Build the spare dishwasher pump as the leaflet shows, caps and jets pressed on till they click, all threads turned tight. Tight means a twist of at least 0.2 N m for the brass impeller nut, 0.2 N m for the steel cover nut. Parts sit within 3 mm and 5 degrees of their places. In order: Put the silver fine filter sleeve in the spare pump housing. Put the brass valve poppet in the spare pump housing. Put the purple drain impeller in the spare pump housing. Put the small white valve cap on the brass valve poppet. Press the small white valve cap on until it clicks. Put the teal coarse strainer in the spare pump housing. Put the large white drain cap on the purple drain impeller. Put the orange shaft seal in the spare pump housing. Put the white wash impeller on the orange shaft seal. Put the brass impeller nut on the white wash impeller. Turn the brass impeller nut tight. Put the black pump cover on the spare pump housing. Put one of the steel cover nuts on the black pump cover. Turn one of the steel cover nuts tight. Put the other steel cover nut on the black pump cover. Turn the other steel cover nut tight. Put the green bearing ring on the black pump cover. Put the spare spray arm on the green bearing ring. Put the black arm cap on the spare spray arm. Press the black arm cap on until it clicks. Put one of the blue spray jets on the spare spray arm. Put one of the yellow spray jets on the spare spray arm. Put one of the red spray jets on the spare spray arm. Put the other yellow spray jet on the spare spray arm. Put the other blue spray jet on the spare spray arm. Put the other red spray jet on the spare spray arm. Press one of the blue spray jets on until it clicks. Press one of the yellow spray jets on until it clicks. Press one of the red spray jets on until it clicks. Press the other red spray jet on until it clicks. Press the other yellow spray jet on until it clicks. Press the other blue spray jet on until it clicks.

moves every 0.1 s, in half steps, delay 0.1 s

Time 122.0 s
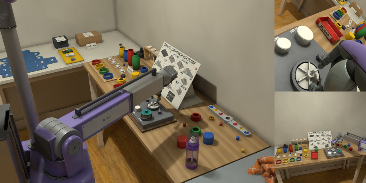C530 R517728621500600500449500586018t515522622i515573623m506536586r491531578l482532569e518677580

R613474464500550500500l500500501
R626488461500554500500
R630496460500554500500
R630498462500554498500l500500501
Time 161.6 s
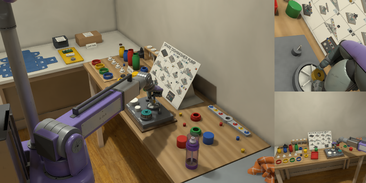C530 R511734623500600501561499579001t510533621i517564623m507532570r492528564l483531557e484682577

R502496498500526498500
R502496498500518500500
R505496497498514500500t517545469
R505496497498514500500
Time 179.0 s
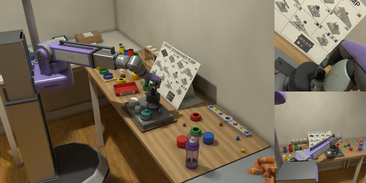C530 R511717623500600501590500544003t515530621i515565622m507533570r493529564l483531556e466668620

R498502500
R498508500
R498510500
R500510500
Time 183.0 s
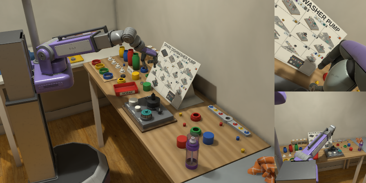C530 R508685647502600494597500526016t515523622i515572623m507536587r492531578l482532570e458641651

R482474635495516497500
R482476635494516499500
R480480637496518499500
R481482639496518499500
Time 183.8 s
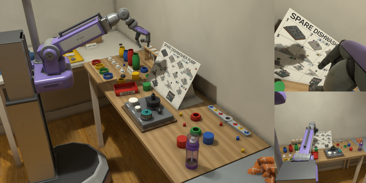C530 R501677703501599485600499501016t515523622i515572623m507536587r492531578l482532570e450636705

R483500638496516501500
R481504637496516501500
R481506637496518501500
R482510635498518502500
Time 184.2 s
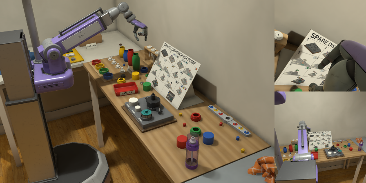C530 R498677731498598481599500490016t515523622i515572623m507536587r492531578l482532570e449637733

R482512635498516502500
R482516635496516501500
R480518633496516501500
R480520633495516503500
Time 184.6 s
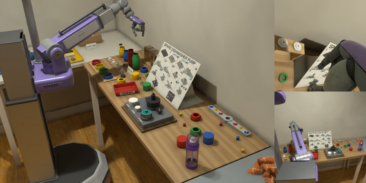C530 R494680759496597478597499477016t515523622i515572623m507536587r492531578l482532570e450639761

R481520631497516504500
R480526633497516504500
R481530631496516501500
R481548621496516501500
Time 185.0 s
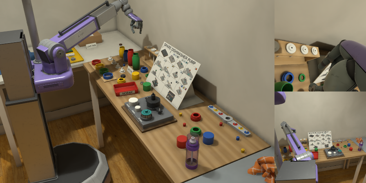C530 R490686787491596475594500466016t515523622i515572623m507536587r492531578l482532570e451643790

R484570607497518504500
R487596581497518504500
R493618552497516504500
R497630526497516504500
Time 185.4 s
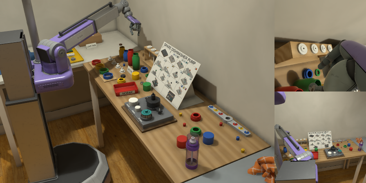C530 R487702807487595473589500454016t515523622i515572623m507536587r492531578l482532570e453659811

R498632508497516504500
R500630500497516504500
R501622496498514502500
R500598498498510502500
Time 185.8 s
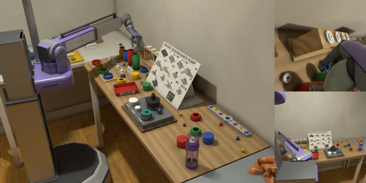C530 R487730809481594472583500445016t515523622i515572623m507536587r492531578l482532570e456682815

R498570498
R498540498
R498518498
R498502498
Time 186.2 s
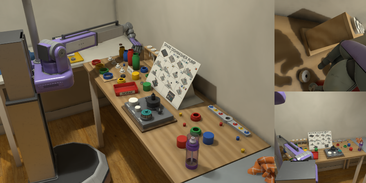C530 R487743809480594472582500442016t515523622i515572623m507536587r492531578l482532570e457692816

hold
hold
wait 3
R499496496
hold
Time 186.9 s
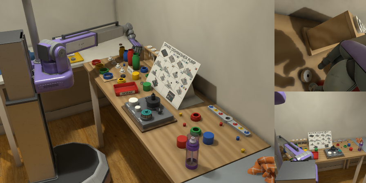C530 R487743809480594472582500442016t515523622i515572623m507536587r492531578l482532570e457692816

hold
hold
R500514498
R500530498t500501500i500498500
R501538496t500504500i500495500
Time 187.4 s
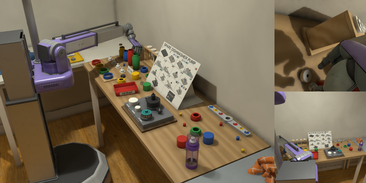C530 R487745809480594472582500442016t515523622i515572623m507536587r492531578l482532570e457694816

R501532496i500495500
R500520498t500504500i500494499
Rt500503500i501494499
Rt500503500
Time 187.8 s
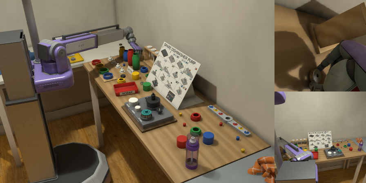C530 R487751809480594472582500442009t515527622i515566623m507536587r492531578l482532570e457698816

Rt500499500i500504500
Rt501504499i500501500m500500499r500500499l501500500
Rt501508497i501495499m500498496r500499496l501499497
Rt501510497i501491499l502499496
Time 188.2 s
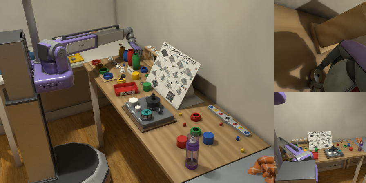C530 R487751809480594472582500442007t515529621i516567622m507536587r492531578l482532570e457698816

Rm500498496r500499496
Rm500498496r500499496l502500496
Rt501509498i501490498m500498496r500499496l501499496
Rm500499496r500499496l501499496
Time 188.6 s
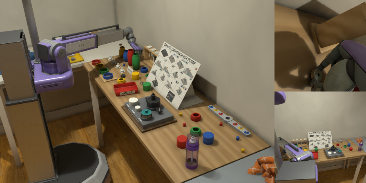C530 R487751809480594472582500442004t515530621i516565623m507533581r492530573l483531565e457698816

Rm500499496r500499496l501499496
Rt501510497m500499496r500499496l501500496
R498484498t501513496i502488497m500499496r500499496
R498458498t501514496i502487497m500499496r500499496
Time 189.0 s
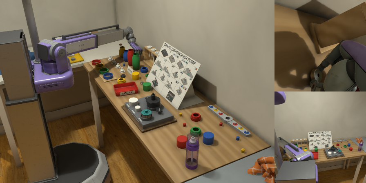C530 R487751809480594472582500442003t515530621i515565622m507532577r492528569l484530559e457698816

R498426498m500500496r500500496l500501498
R500400498
R499394496500490500500
R498410491500476500500i502486497m500500497r500501498
